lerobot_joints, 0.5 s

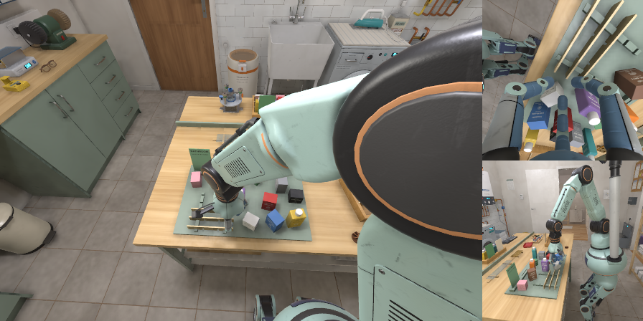R joints -42 17 124 -9 34 48, 282 260 98, 0 -1 -100, 100 2 0, 32, tips 0 -24 147, 21 12 146, -21 12 147. Torso joints 288. Base. Camera 47 214 683, 62 3 -78, 5 -100 0
{"j1.pos": -41.9, "j2.pos": 17.1, "j3.pos": 124.0, "j4.pos": -9.3, "j5.pos": 34.4, "j6.pos": 48.1, "grip.pos": 23, "thumb_x.pos": 0.0, "thumb_y.pos": -23.9, "thumb_z.pos": 146.6, "index_x.pos": 20.7, "index_y.pos": 12.4, "index_z.pos": 146.2, "middle_x.pos": -21.0, "middle_y.pos": 12.1, "middle_z.pos": 146.7, "t1.pos": 288.1, "forward.pos": 0.0, "left.pos": 0.0, "turn_left.pos": 0.0}

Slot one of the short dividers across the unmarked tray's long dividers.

{"j1.pos": -49.8, "j2.pos": 25.0, "j3.pos": 117.0, "j4.pos": -9.9, "j5.pos": 33.9, "j6.pos": 57.9, "grip.pos": 23, "thumb_x.pos": 0.0, "thumb_y.pos": -24.0, "thumb_z.pos": 146.5, "index_x.pos": 20.9, "index_y.pos": 12.4, "index_z.pos": 146.1, "middle_x.pos": -21.3, "middle_y.pos": 11.8, "middle_z.pos": 146.6, "t1.pos": 288.2, "forward.pos": -0.1, "left.pos": -0.2, "turn_left.pos": 0.0}
